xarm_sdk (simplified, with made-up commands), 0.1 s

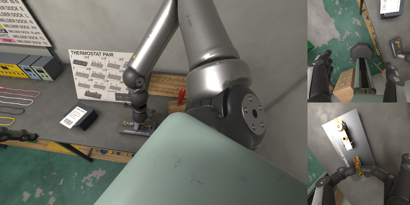R 338 -267 52, 2 0 -100, 22 -98 0, 9, tips 0 -15 129, 23 100 131, 0 11 130, -23 100 131. L 398 103 361, 0 0 -100, 0 -100 0, 126, tips 0 76 145, 23 -74 147, 0 -74 147, -23 -74 147. Base. Head -52 52. Camera 100 -60 637, 38 -48 -79, -79 -62 0
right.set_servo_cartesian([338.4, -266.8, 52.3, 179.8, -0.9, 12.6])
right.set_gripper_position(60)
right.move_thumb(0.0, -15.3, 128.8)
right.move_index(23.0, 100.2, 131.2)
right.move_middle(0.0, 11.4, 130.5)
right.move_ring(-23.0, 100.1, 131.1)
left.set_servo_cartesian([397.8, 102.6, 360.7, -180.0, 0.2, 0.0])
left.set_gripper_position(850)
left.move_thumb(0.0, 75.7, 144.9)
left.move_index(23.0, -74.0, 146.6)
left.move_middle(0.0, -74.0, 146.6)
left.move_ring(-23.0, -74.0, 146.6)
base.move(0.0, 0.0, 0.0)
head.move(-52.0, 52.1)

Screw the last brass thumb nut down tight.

right.set_servo_cartesian([337.7, -266.2, 51.6, 180.2, -0.8, -14.0])
right.set_gripper_position(0)
right.move_thumb(0.0, -9.1, 124.4)
right.move_index(23.0, 94.4, 136.1)
right.move_middle(0.0, -0.2, 123.3)
right.move_ring(-23.0, 94.2, 136.0)
left.set_servo_cartesian([397.7, 102.2, 360.7, -180.0, 0.1, 0.0])
base.move(0.2, 0.2, 0.0)
